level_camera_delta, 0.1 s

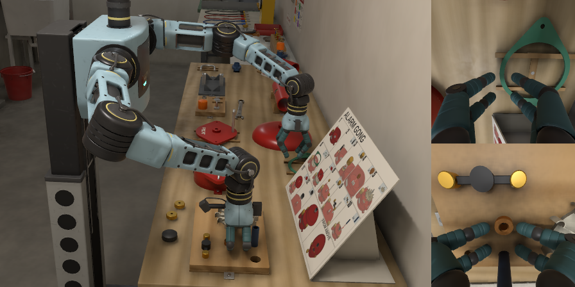R 80 719 985, 3 100 0, 2 0 100, 33, tips 19 -24 109, 19 25 109, -19 24 109, -19 -25 109. L 270 670 1429, 0 100 0, 100 0 -1, 24, tips 19 20 131, 19 -20 131, -19 -20 131, -19 20 131. Base. Camera 733, 2 41 91, 100 -4 0

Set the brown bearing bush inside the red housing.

R500501500500500500493t500505500i500495500m500495500r500505500 L500500500500500500501t500500500i500500500m500500500r500499500 B500500500
